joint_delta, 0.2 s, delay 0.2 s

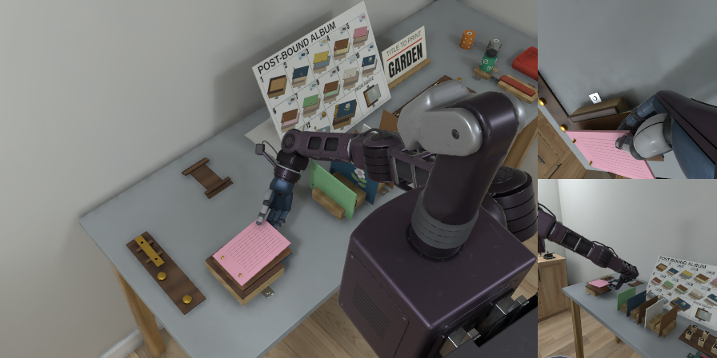R joints 57 14 -86 32 125 -77 57, 476 -4 874, -54 84 -7, 10 -2 -99, 0, tips 12 34 104, 18 46 105, 2 45 104, -10 43 102, -23 43 92. Torso joints 771. Base. Camera -155 359 1895, 55 -34 -77, -53 -85 0

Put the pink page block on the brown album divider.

R506511488536483521532501t497527485i498483492m502494497r500494498l500500500 B500500500
